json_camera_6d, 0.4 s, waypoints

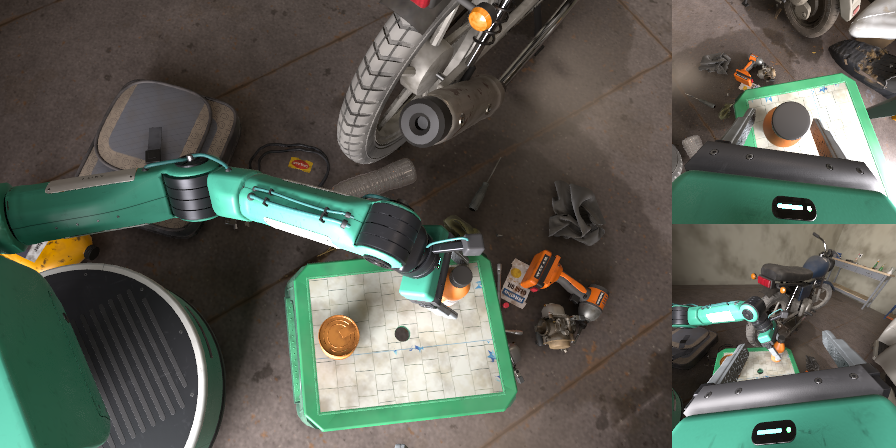R 123 238 482, 19 -82 53, 92 -4 -39, 110. L 193 100 799, 59 42 69, -28 91 -31, 82. Camera 1362, 1 -32 -95
{"right": {"position": [0.123, 0.238, 0.482], "rotation": [-0.336, -0.567, -0.752, 0.922, -0.035, -0.385], "gripper": 0.110}, "left": {"position": [0.193, 0.100, 0.799], "rotation": [0.760, 0.007, -0.650, -0.276, 0.909, -0.313], "gripper": 0.082}}

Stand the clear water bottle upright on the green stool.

{"right": {"position": [0.123, 0.238, 0.482], "rotation": [-0.337, -0.567, -0.751, 0.922, -0.036, -0.387], "gripper": 0.110}, "left": {"position": [0.152, 0.069, 0.760], "rotation": [0.766, -0.003, -0.643, -0.266, 0.908, -0.322], "gripper": 0.082}}
